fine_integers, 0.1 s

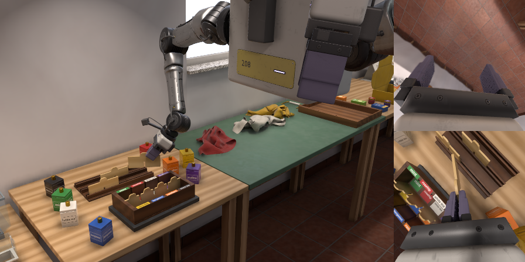R 170 -499 146, 56 -31 -77, -49 -87 0, 4. L 429 420 670, 19 -2 -98, -77 -62 -13, 94. Camera 797 691 785, -54 -76 -37, -81 58 0
17005,-49889,14578,27115,-7062,9855,416,42852,41950,66956,-27637,13327,-2760,9400

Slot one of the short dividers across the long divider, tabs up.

16976,-47631,15077,26023,-9137,9459,21,42844,41965,66962,-27646,13310,-2760,9400
